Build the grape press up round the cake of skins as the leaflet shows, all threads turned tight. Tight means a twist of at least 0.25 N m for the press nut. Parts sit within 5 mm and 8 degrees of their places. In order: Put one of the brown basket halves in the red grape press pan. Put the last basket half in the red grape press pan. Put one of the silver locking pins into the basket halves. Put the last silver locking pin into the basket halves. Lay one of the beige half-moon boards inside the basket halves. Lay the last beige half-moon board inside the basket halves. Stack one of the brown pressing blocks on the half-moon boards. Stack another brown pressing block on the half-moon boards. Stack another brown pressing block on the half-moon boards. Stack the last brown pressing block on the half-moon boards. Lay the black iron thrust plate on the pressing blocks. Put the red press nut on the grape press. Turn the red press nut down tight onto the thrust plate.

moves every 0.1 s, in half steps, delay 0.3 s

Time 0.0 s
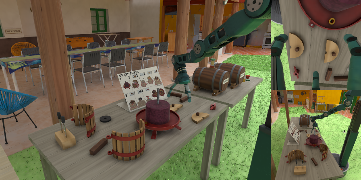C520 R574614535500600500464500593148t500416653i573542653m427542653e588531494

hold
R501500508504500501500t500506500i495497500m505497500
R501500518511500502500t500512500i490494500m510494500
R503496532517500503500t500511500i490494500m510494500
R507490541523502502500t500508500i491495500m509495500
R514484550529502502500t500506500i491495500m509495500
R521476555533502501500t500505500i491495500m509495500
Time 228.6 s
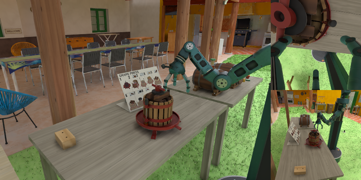C520 R555590509500600500593500538134t500426653i566538652m435538652e616575489

R445500563
R474500579t500498499
R501500585
R526500573
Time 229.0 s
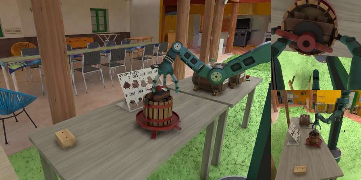C520 R540591512501600500593499538135t500424653i566538652m435538652e607565489

R541500552
R543500530
R539500514t500501501
R523500504
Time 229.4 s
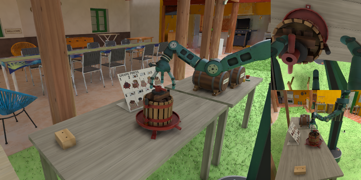C520 R540591527500600500593500538136t500422652i566538652m435538652e606557498

Rt500502501
R500500500t500502501
Rt500503501
hold
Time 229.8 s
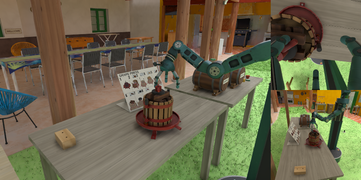C520 R547591530499600500593501538137t500422652i566538652m435538652e611561500

R506500499
R510500500
R514500502t500502500
R514500502
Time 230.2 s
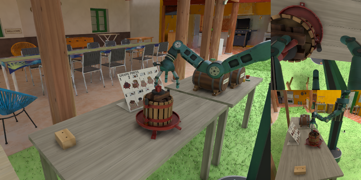C520 R547591530500600500593500538136t500423653i566538652m435538652e611561500

R514500500
R514500500
R514500500t500503501
R514500498
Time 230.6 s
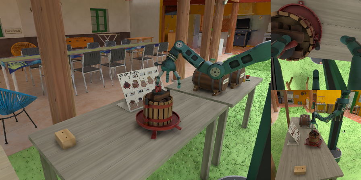C520 R549591530500600500593500538136t500422652i566538652m435538652e612562500

R515498496t500504501
R515500496t500505501
R515500496t500506501
R517498493
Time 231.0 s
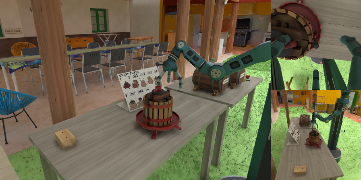C520 R551591530500600500593500537137t500421652i566538652m435538652e613564500

R517498491t500508502
R517498491
R519498489t500509502
R520498489t500510502
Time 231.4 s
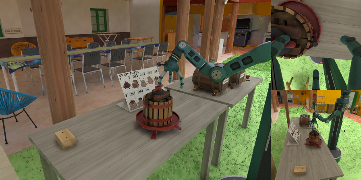C520 R553591529500600500593500537138t500420651i566538652m435538652e614566499

R520498487t500512503
R520498485t500513503
R522498482t500514503
R523498480t500516503
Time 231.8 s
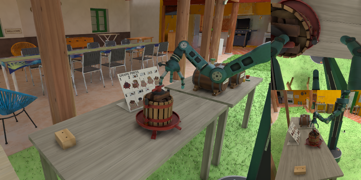C520 R555591529499600500594500535139t500418651i566538652m435538652e616567498

R525498480t500517503
R527498478t500518504
R527498478t500519504
Rt500521504
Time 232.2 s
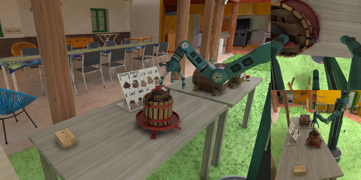C520 R556591528499600501594500534139t500418651i566538652m435538652e616569498

Rt500523504
Rt500524504
Rt500525504
R518498485t500526504
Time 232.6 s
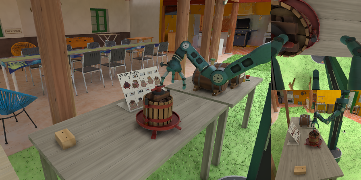C520 R556591527499600501595500532140t500417651i566538652m435538652e617570497

R509498494t500527504
R501496506t500527504
R494494515t500525503
R491484518t500519502
R494460513t500510501
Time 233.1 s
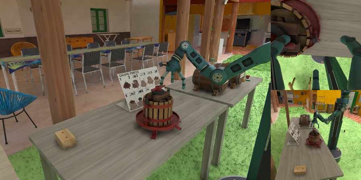C520 R555591528499600500594501533135t500424652i566538652m435538652e617569497

R493438509t500500501
R488428516t500484499
R482430527t500481497
R476438542t500485497
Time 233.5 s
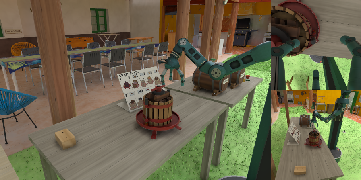C520 R554586531500600500593500537121t500445655i566538652m435538652e614564501

R473450547
R478464538
R485478523t500499500
R493490509
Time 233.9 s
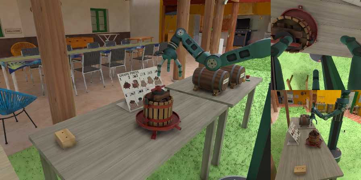C520 R550572537500600500593500538134t500425653i566538652m435538652e609552506

hold
hold
hold
hold
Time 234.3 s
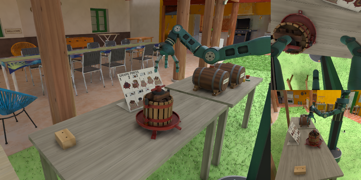C520 R548568541500600500593500538135t500424653i566538652m435538652e607542510

hold
hold
hold
hold
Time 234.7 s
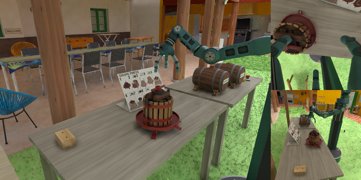C520 R548568541500600500593500538135t500424653i566538652m435538652e607543510

hold
hold
hold
hold
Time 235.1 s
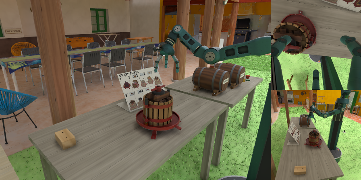C520 R548568541500600500593500538135t500424653i566538652m435538652e607543510

done
